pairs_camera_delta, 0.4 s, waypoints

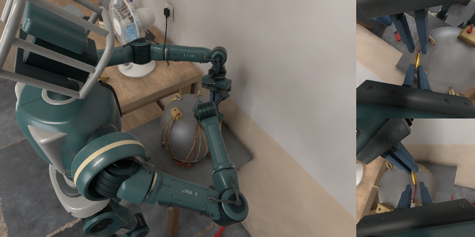R 126 -19 1034, 15 1 99, 85 51 -14, 22. L 152 -56 1064, 0 86 51, -78 -32 53, 10. Base. Camera 1118, 4 -63 -77

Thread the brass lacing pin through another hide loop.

R: position x=+5 y=-4 z=+16 rotation rx=-0.6 ry=-0.5 rz=+0.4 | L: position x=+0 y=+0 z=+0 grip=-10 | base forward=+0 left=+0 turn_left=+0.0
